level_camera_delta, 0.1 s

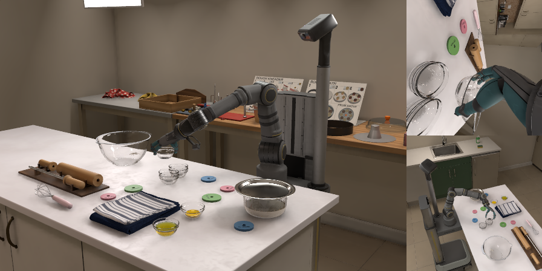R -158 486 1733, -17 72 67, -97 -1 -24, 71, tips 16 -2 105, 19 80 105, 2 82 105. Base. Camera 614, 0 24 97, 100 2 0

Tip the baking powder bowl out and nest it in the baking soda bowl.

R513521483506501500485t499516501i499491501m501490500 B500500500
